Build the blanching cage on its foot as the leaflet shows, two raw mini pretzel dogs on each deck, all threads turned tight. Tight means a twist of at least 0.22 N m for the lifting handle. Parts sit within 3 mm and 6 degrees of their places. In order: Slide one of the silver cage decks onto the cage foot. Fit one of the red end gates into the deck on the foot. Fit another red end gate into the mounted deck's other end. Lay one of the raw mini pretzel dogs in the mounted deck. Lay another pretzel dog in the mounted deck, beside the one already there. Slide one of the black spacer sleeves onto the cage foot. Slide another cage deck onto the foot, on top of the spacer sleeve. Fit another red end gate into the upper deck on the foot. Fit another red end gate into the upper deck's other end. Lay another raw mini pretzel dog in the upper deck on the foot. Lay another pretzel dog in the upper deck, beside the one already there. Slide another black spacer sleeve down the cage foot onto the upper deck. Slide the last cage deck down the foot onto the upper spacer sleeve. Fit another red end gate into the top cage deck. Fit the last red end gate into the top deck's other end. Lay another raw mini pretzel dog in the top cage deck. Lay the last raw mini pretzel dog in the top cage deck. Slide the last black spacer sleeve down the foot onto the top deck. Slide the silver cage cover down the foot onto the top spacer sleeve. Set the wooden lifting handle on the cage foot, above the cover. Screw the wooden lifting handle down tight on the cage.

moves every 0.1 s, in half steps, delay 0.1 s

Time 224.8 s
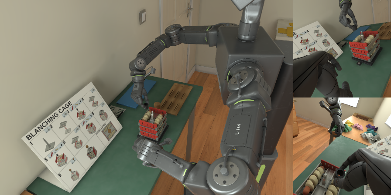C536 R492670467538591482457500410009t513525604i513556605m505537556r492535549l482534545e532614550 L493680407519593531560514421018t514482590i514439591m505464562r492466556l482467550e545615325

R536522486e505506504
R516532495e499512496
R507542498e499522491
R504548501e497526489
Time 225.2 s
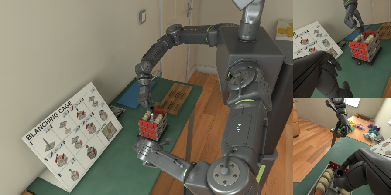C536 R498674465538591482457500410009t513525604i513556605m505537556r492535549l482534545e534615551 L493680407519593531560514421018t514482590i514439591m505464562r492466556l482467550e545615325

R502554501e498530487
R502552501e498530487
R502546501e499526489
R504530501
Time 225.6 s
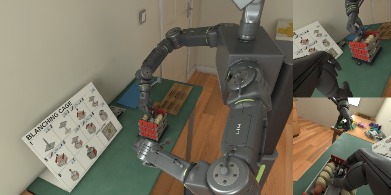C536 R498682465539590482457500410009t513525604i513556605m505537556r492535549l482534545e534619549 L493680407519593531560514421018t514482590i514439591m505464562r492466556l482467550e545615325

R504516501
hold
hold
hold
